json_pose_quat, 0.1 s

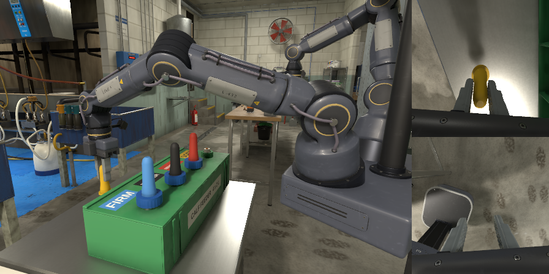R 422 -218 256, 0 0 -100, 41 -91 0, 42. L 537 547 89, 0 0 -100, -96 -29 0, 22. Base. Camera -215 736 382, 77 -59 -23, -61 -79 0
{"right": {"position": [0.422, -0.218, 0.256], "rotation": [0.000, 0.978, 0.207, 0.002], "gripper": 0.042}, "left": {"position": [0.537, 0.547, 0.089], "rotation": [0.002, 0.804, -0.595, 0.001], "gripper": 0.022}, "base": [0.000, 0.000, 0.000]}

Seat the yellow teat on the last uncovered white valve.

{"right": {"position": [0.422, -0.219, 0.256]}, "left": {"position": [0.538, 0.524, 0.138], "rotation": [0.003, 0.834, -0.552, 0.001], "gripper": 0.019}}
